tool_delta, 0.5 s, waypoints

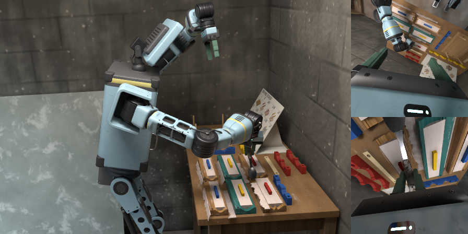R 323 761 1667, 1 94 35, -100 -1 6, 21. L 158 288 1703, 15 96 -24, -17 26 95, 110. Base. Camera 877, -2 32 95, 100 5 0

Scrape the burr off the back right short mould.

R505497510500500500479 L500500500 B500500500
